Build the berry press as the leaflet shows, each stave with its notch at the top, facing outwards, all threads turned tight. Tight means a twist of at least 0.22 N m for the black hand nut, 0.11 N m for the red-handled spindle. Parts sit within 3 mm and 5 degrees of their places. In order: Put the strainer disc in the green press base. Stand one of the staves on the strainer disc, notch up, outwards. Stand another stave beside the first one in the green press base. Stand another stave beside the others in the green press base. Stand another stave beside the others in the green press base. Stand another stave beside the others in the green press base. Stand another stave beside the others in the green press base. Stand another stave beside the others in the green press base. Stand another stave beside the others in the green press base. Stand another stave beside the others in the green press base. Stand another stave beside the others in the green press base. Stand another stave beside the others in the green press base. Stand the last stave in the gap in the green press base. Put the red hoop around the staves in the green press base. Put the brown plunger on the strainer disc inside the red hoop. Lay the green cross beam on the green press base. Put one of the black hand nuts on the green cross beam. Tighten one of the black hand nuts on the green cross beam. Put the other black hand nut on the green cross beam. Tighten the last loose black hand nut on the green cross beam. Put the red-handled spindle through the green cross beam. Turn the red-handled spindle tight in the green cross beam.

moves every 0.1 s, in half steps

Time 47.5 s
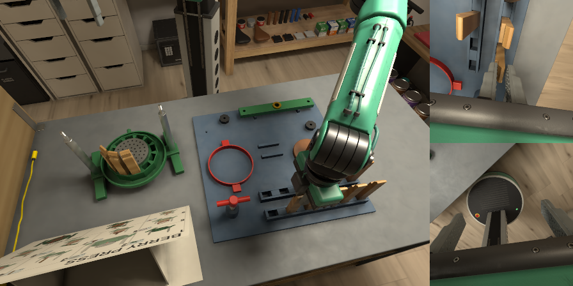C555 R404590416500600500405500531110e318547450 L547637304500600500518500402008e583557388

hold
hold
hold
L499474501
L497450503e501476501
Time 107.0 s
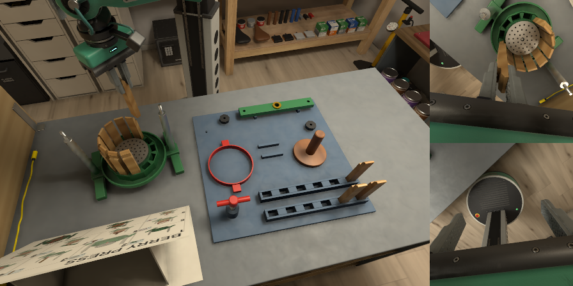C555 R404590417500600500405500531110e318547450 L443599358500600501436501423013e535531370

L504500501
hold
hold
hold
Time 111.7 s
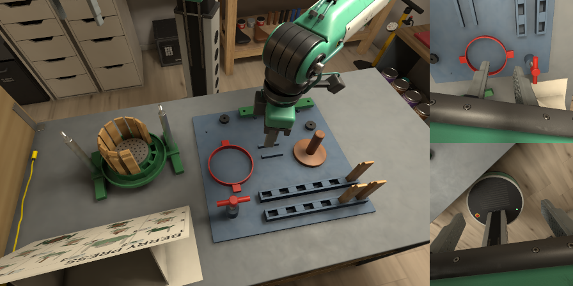C555 R404590416500600500405500531110e318548450 L530612329500600501489501401034e593543397

L618536462499476499500
L620538464499476499500
L617540464499476499500e511516511
L618540462499478499500e504510504
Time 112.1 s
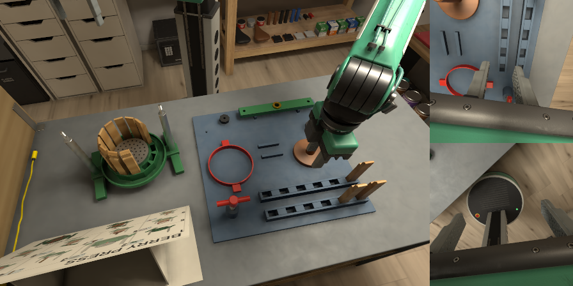C555 R404590416500600500405500531110e318548450 L556620320500600500507500400034e598547403

L614538464499480499500e497510494
L604534468499486499500
L585526474499494499500
L559516480499498499500
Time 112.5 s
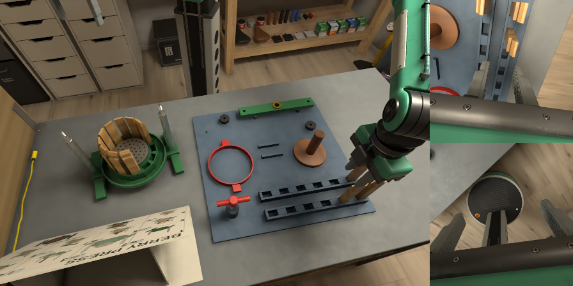C555 R404590416500600500405500531110e318547450 L579629313500600500518500402034e598550402

L532506490
L511500497
L501498501
hold
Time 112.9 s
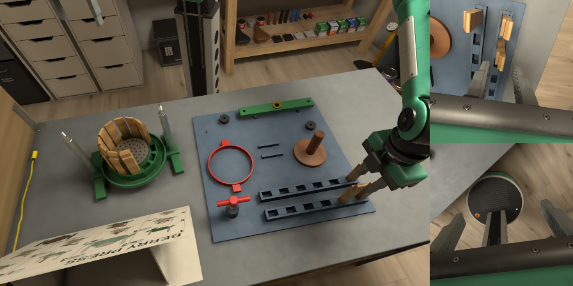C555 R404590416500600500405500531110e318547450 L583630311500600500518500402034e597551401

hold
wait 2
L496496504
hold
L497496503
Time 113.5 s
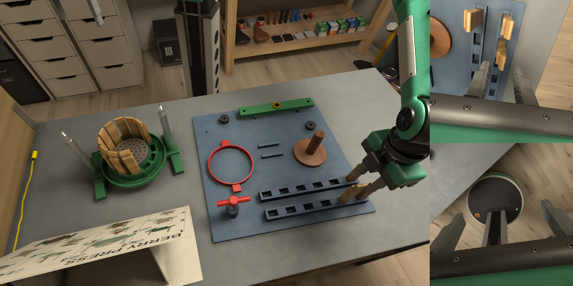C555 R404590416500600500405500531110e318547450 L583630311500600500518500402034e597551401

hold
hold
L503514503
L506528503
L503532503
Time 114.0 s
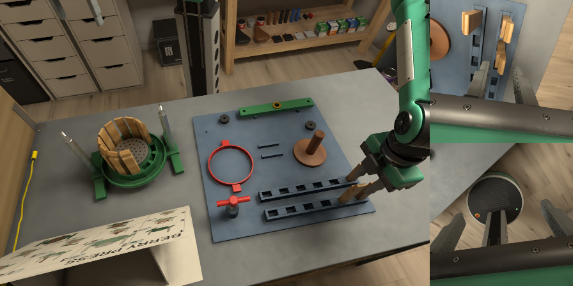C555 R404590416500600500405500531110e318547450 L584633311500600500518500402034e597552401

L500524503
L500512503
hold
hold
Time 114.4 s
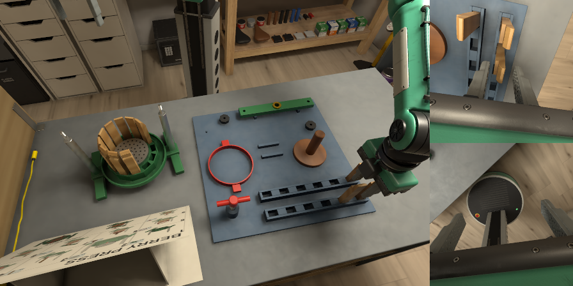C555 R404590416500600500405500531110e318547450 L584637311500600500518500402034e596553400

L497496503500500500466
hold
hold
hold
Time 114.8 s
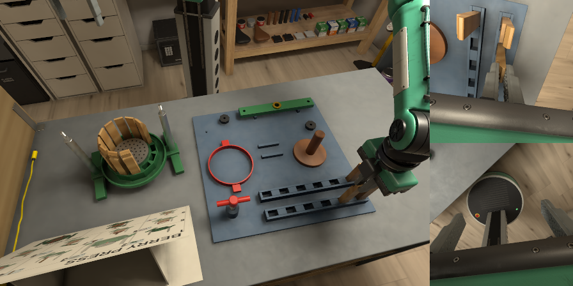C555 R404590416500600500405500531110e318547450 L584637311500600500518500402008e596553400

hold
hold
L499476501
L497454503e499484501
L489436503e500476500
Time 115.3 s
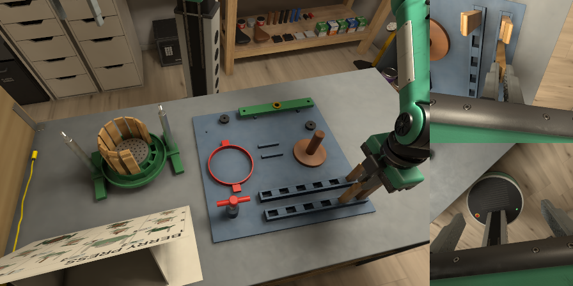C555 R404590416500600500405500531110e318547450 L584631311500600500518500402008e597552401

L477428503
L443432503500504500500
L410442504500508500500
L386450508500518500500
